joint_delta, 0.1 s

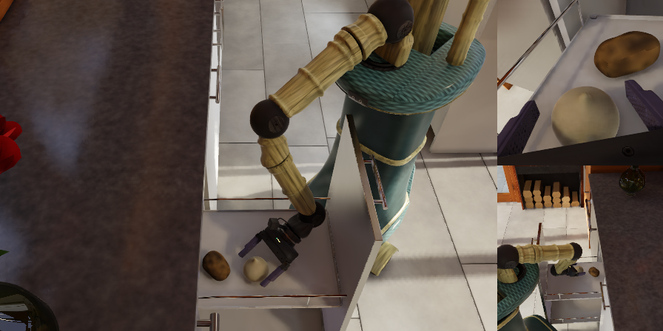R joints 16 110 28 91 2 -80 151, 572 31 46, 84 -19 -50, -22 -97 -1, 101. Torso joints 668. Camera 1060 467 1218, -48 -46 -75, -69 72 1

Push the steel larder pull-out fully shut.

R508440510597526459488494
